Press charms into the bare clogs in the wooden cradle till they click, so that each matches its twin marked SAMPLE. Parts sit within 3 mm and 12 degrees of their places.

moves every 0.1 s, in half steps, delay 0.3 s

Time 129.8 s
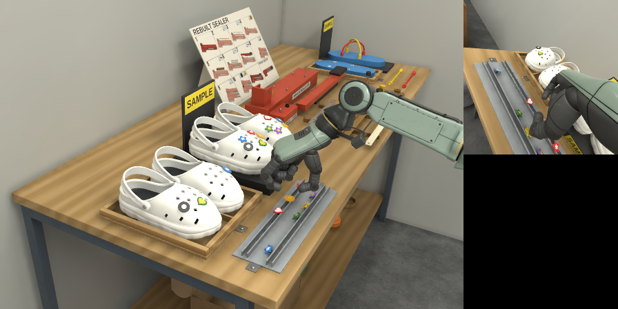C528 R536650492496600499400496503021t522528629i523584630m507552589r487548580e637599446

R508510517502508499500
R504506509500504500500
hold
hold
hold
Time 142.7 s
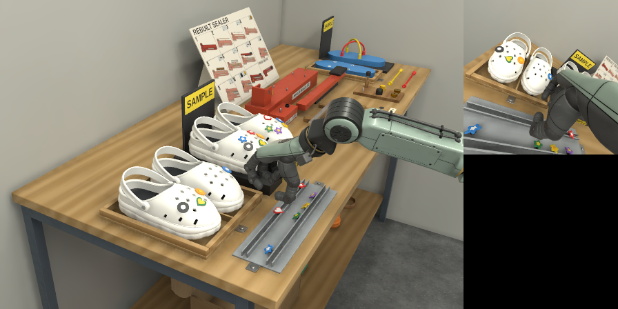C528 R525648484492600503429492570021t522528629i523584631m507552589r487549580e638599443

R510510503
R504504501501502498500
hold
hold
hold
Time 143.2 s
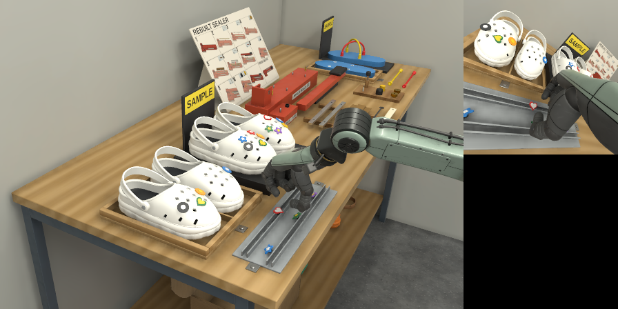C528 R533653485497600503436495577021t522528629i523584631m507552589r487549580e641599442

R491516504
R483532508
R488532507
R495526503
R499516502
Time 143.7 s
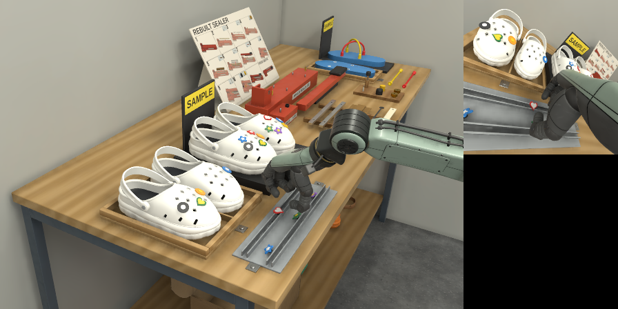C528 R532655486497600504436495577021t522528629i523584631m507552589r487549580e640599442

R502510501
hold
hold
hold
Rt500503500i500496500
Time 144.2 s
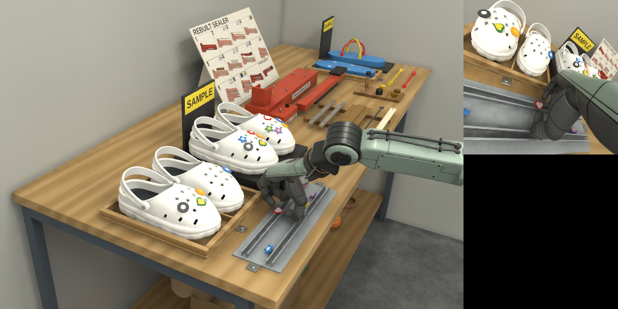C528 R531661487497600504436496577021t522528629i523584631m507552589r487549580e638599443

R500500500t500505500i500495500
Ri500495500
Ri501495500
Rt500502500i501495500
Rt500502500i501495500
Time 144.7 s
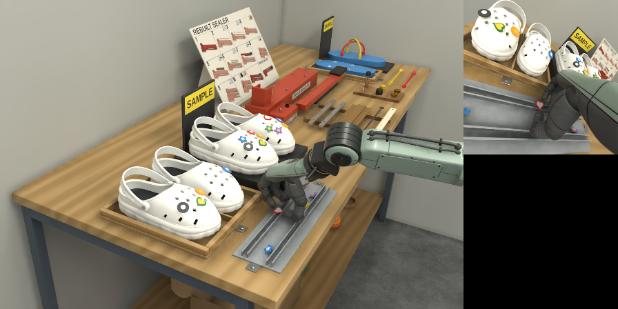C528 R531661487497600504436495577017t522530629i523581631m507552589r487549580e638599443

Rt500503500i500495500
Rt500503500i500495500
Rt500503500i500495500
Rt500500499i500499499
Rt500501499i500498498m500500497r500500497
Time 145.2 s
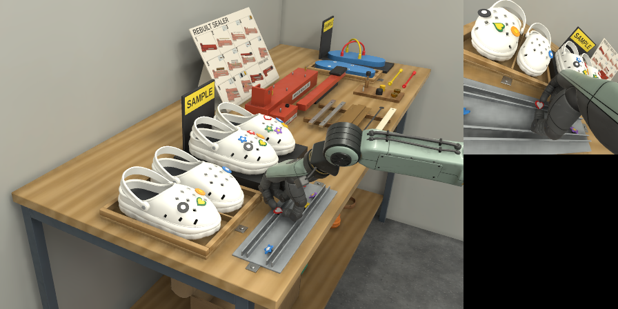C528 R531661487497600504436495577009t522535629i524574631m507552589r487549580e638599443

Rm501500496r500500496
Rt501503499i501496499
Rm500500496r500500497
Rm500500496r500500497
Rt500502499r500500497
